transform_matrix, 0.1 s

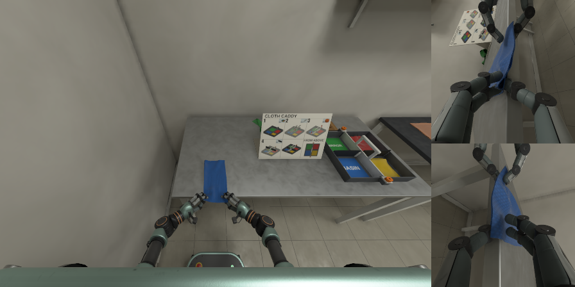R 425 -50 809, 64 74 -22, 31 1 95, 7, tips 0 -13 146, 12 11 147, -12 12 147. L 424 59 810, 65 -73 -21, -31 0 -95, 0, tips 0 8 143, 12 -8 145, -12 -9 145. Base. Head 0 49. Camera 130 0 1595, 66 0 -75, 0 -100 0
right matrix: -0.702 0.311 0.641 0.425 0.678 0.013 0.735 -0.050 0.220 0.950 -0.220 0.809; gripper: 0.007; thumb: 0.000 -0.013 0.146; index: 0.012 0.011 0.147; middle: -0.012 0.012 0.147
left matrix: -0.695 -0.311 0.648 0.424 -0.681 -0.002 -0.732 0.059 0.229 -0.950 -0.210 0.810; gripper: 0.000; thumb: 0.000 0.008 0.143; index: 0.012 -0.008 0.145; middle: -0.012 -0.009 0.145
base: 0.000 0.000 0.000
head: 0.000 0.849

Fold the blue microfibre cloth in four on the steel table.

right matrix: -0.702 0.309 0.642 0.426 0.678 0.013 0.735 -0.050 0.219 0.951 -0.219 0.810; gripper: 0.000; thumb: 0.000 -0.006 0.146; index: 0.012 0.005 0.147; middle: -0.012 0.007 0.147
left matrix: -0.695 -0.311 0.648 0.424 -0.681 -0.002 -0.732 0.059 0.229 -0.951 -0.210 0.810; thumb: 0.000 -0.003 0.138; index: 0.012 0.000 0.141; middle: -0.012 -0.001 0.142
